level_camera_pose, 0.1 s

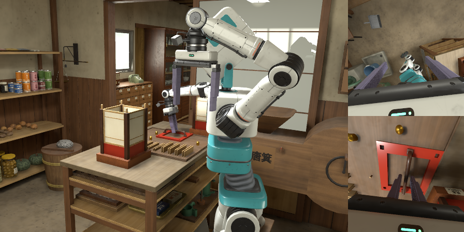R 22 557 2011, 22 97 -13, 48 0 88, 28. L 68 173 950, 0 100 0, -78 0 62, 128. Base. Camera 604, 1 22 98, 100 -3 0
R506639753522597487548500588028 L517543488500600500422500562128 B500500500

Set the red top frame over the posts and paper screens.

R506639753523597488547500588000
